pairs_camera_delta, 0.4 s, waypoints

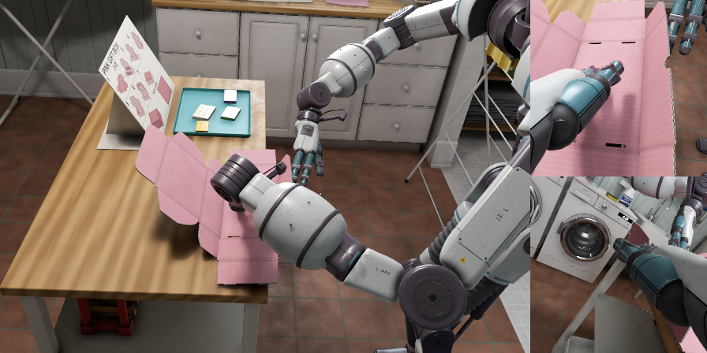R 111 8 1538, -14 93 34, -22 30 -93, 35, tips 73 128 92, 37 177 120, 8 189 126. L 4 133 1295, 42 78 46, 39 30 -87, 37, tips 73 -128 91, 37 -177 119, 8 -193 122. Base. Camera 1772, 6 -79 -61

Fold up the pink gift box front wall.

R: position x=-49 y=-30 z=-15 rotation rx=+14.9 ry=+2.7 rz=-3.5 grip=+2 thumb thumb_x=-1 thumb_y=+0 thumb_z=+0 index index_x=+0 index_y=+0 index_z=+0 middle middle_x=-4 middle_y=+3 middle_z=-4 | L: position x=+2 y=+8 z=+4 rotation rx=-4.2 ry=+2.0 rz=-2.3 grip=-15 thumb thumb_x=+0 thumb_y=-1 thumb_z=+0 index index_x=+0 index_y=+0 index_z=-1 middle middle_x=-13 middle_y=+10 middle_z=+11 | base forward=+0 left=+0 turn_left=+0.0
